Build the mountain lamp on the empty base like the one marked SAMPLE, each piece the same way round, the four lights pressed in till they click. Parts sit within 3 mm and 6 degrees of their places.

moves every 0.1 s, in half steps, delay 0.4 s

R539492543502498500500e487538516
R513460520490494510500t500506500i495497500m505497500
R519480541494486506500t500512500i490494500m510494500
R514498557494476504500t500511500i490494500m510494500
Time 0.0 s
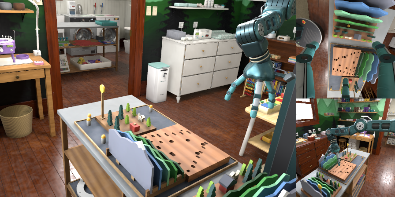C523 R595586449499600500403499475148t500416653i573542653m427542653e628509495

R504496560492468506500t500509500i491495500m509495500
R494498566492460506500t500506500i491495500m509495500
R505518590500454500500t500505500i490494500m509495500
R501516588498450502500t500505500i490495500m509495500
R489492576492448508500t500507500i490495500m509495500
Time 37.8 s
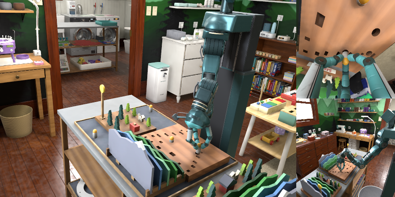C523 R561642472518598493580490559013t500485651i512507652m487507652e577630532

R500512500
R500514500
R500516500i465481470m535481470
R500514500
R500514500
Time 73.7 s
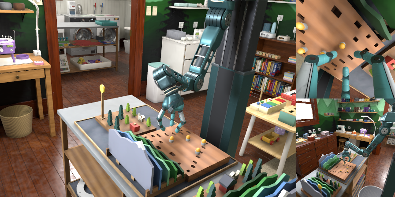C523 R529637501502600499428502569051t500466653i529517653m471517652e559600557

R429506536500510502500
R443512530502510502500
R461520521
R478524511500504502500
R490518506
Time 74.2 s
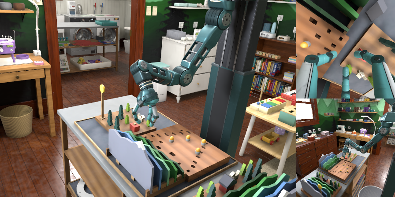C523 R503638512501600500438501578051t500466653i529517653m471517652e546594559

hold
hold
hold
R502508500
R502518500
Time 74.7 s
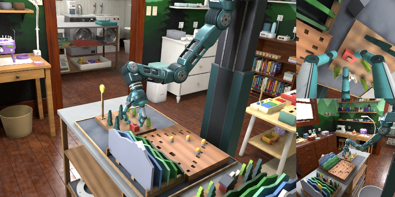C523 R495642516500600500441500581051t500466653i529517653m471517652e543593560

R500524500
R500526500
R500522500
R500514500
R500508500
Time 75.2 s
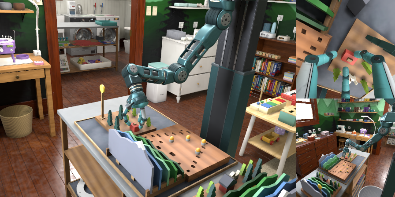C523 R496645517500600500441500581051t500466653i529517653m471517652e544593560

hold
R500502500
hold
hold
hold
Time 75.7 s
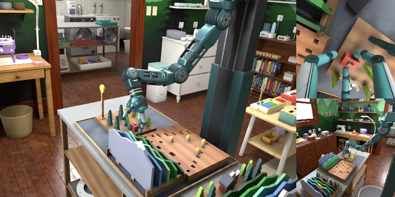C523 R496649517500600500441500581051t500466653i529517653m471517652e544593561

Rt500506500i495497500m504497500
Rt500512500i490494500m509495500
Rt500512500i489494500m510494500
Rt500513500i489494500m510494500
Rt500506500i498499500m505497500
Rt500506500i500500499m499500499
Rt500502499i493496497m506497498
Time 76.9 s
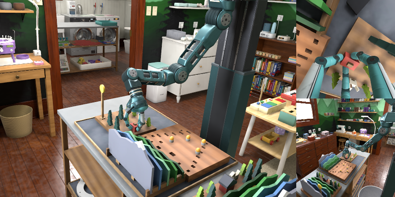C523 R496649517500600500441500581027t500484653i521512653m478513653e544593560

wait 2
R500484500
R500468498500498500500
R494458488500490500500
R489456476500482502500
R483458459498470502500
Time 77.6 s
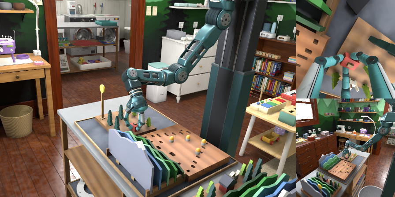C523 R496648517500600500441500581025t500485651i520512653m479512653e544593560

R478460443498458502500
R476458433498450504500
R478456429498444508500i479489490m520488490
R486456429496442510500t500511495i477488488m522487489
R492456432496442512500i477488488
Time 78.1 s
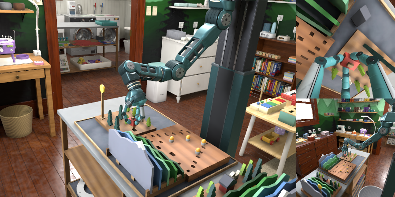C523 R492637508499600499425500566025t500485651i520512653m479512653e537584553

R500458438496444514500i477488488
R504460442495444516500t500510495i477488488
R510464446497444516500i477488488
R514468448497444516500i477488488
R516474449497444516500i477488488
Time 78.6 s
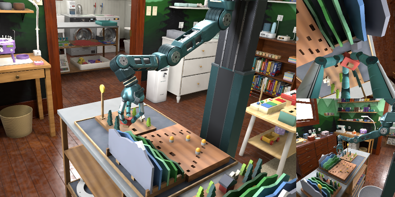C523 R488625490491599493402492519024t500486651i520512653m479512653e529562537

R520478451499444518500i477488488
R524482455499444518500i476488487
R527490459501444516500i476488487
R529498465504444514500i476488487m522488488
R531504469506444512500i476488487
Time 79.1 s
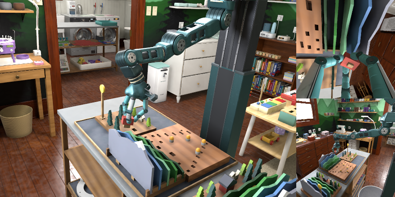C523 R492617475482597483408477467024t500486651i520512653m479512653e532549526

R533512477510442510500i476489487
R535512483512444508500i476489487
R538516491514444506500i476489487
R542520495514444504500i476489487m522488488
R544524498516444503500i476489487m522488488
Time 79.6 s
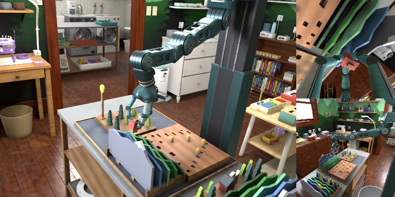C523 R500618466481595477441470425024t500486651i520511653m479512653e540547518

R544524500518444501500i476489487m522488488
R546526502518444501500i476489487m522488488
R550528504518444499500i476489487m522488488
R552532508518446499500i476489487m522488488
R550532508516446499500i476489487m522488488
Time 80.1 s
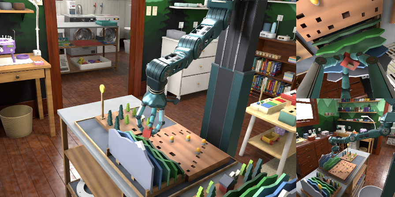C523 R511623465489598482490481402024t500486651i520511653m479512653e549550513

R550536512516450497500i476489487m522488488
R548534514514454496500t500509495i476489487m522488488
R543536515510462496500i476489487m522488488
R537536517506472498500i476489487m522488488
R524532513504484498500t500509496i476489487m522488488
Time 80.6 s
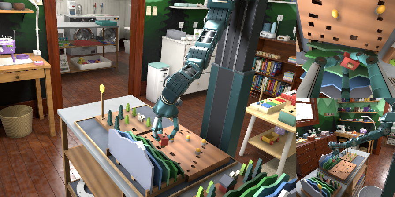C523 R525632467497600495539496408024t500486651i520511653m479512653e560563513

R510526506502492498500i476489487m522488488
R502514502500498500500i475490487m522488488
Ri475490487m522488488
Ri475490487m522488488
Ri475490487m522488488
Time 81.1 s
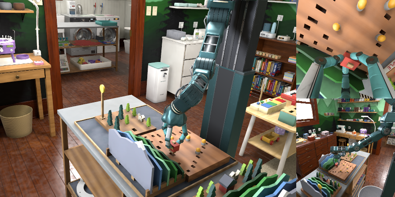C523 R533640470500600500558500419024t500485651i520511653m479512653e566573517

Ri475490487m522488488
R500500500498502498500i475490487m522488488
R500502500496504496500i475490487m523488488
R500508502i475490487m523488488
R500510500i475490487m523488488
R500510500i475490487m523488488
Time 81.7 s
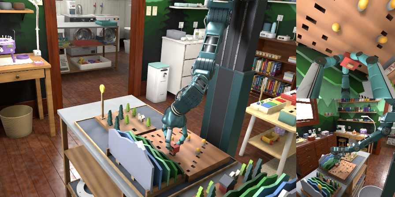C523 R533641471500600500558500419024t500485651i520511653m479512653e566573517

R500510500i475490487m523488488
R500510500i475490487m523488488
R500510500i475490487m523488488
R500510500i475490487m523488488
R500510500i475490487m523488487
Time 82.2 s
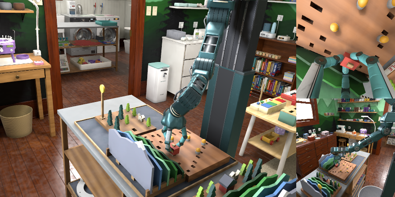C523 R533643471501600499557498418024t500485651i520511653m479512653e565573518

R500506500t499508496i475490487m523488487
Rt499508496i475490487m523488487
Ri475490487m523488488
Ri475490487m523488488
Rt499507497i478491489m520490490
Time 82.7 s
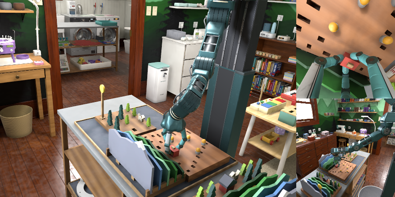C523 R533646471501600499557498418024t500485651i520511653m479512653e565572517

Rt500503499i490496497m509496497
Rt500499500i501500500m499500500
Rt500499500
Rt500498500i501501500m499501500
R500502500t500498500i501501500m499501500
Rt500495500i503502500m497502500
Rt500487500i508505499m492505499
Rt500486501m491505499
Rt500489500i505503499m495503499
Rt500495501m499500500
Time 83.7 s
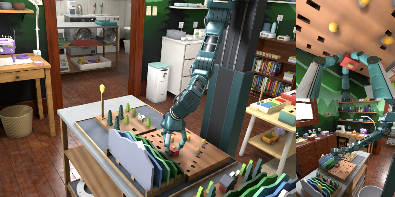C523 R533646471501600499557498418031t500482652i523513654m477514653e565572517

Rt500498500
hold
R500492500
R500484500
R500476502
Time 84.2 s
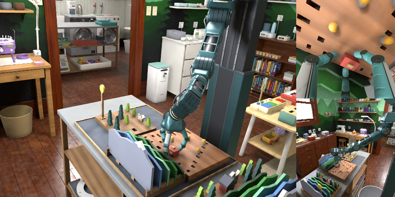C523 R533646471501600499557498418052t500467652i530517652m470518652e565572517

R500470502
R500478500i499500500
hold
R500498500
hold
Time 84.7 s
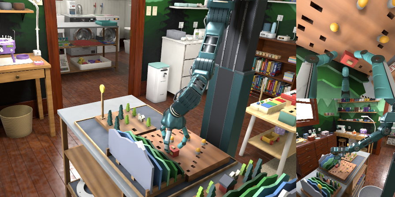C523 R533641471501600498557498418052t500467652i530517652m470517652e566574518

hold
R500490500504500498500t500501500i499499500m501499500
R498478498508500496500t500507500i494496500m506496500
R494474496506496496500t500511500i491495500m510494500
R492478494504490498500t500503499i495497498m505497498
R486486490500480502500t500501500i499499500m501499500
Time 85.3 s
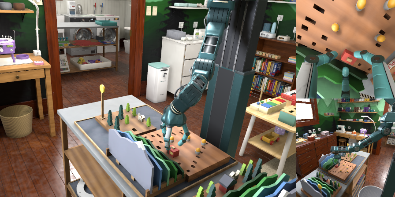C523 R533640471501600499557498418051t500467652i529517652m470517652e565573518

R478494485496470506500t500502500i497498500m503498500
R473502483494464510500t500506499i494496499m507496499
R471502481492460510500t500501500i499500500m501500500
R473506481494462510500t500501500i499499500m501499500
R475508483494468510500t500506498i493496497m507496497
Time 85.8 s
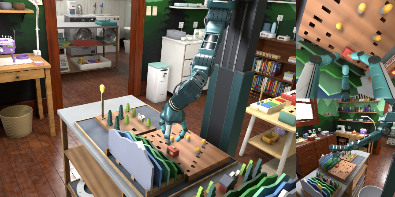C523 R530635469502600503566501425036t500473652i523513652m477513652e564570516

R480510487496474508500t500500501i500500501m500500501
R484512491496480506500t500502500i496498499m504498499
R488518494498486506500t500497502i504502502m496502502
R492520496498490504500
R496512498
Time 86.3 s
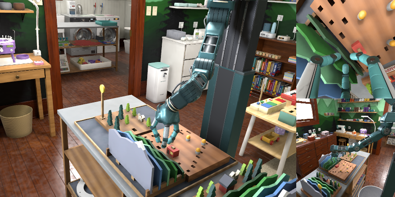C523 R523636464494600496587503450022t500480651i516509650m484509651e566575519

R498506500
hold
hold
R500508500
R500518500
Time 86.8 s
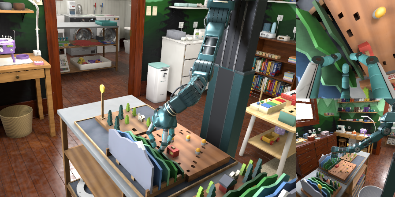C523 R521640463492599494591505459028t500478653i519511652m481511652e566577520

R500524500
R500524500
R500520500
R500516500
R500516502
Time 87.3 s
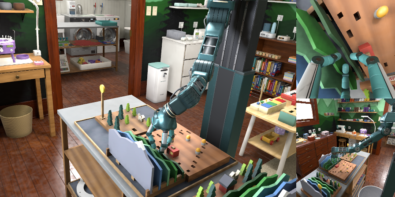C523 R521642463492599494591505459028t500478653i519511652m481511652e565576520

R502512502i504502502
Ri505503502
Ri506504502
Ri507504502
Ri508504502
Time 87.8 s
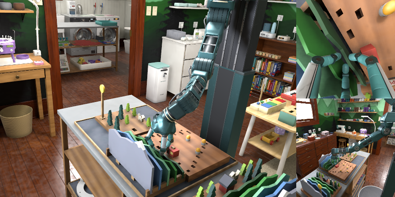C523 R520646462492599494591505459025t500478653i516509651m481511652e565574518

Rt500504500i502501502m502499500
Rt500506500i498499501m507496500
Rt500506500m509495500
Rt500506500i497498501m504497500
Ri501500500m502499499
